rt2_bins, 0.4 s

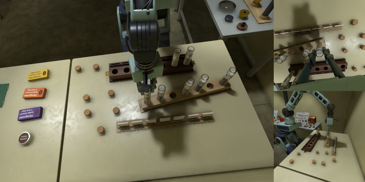R 589 -55 171, 0 0 -100, 13 -99 0, 29. Base. Camera 868 -79 728, -44 -3 -90, 10 99 -8

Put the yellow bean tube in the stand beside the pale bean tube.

0 85 151 155 128 129 120 255 128 128 128
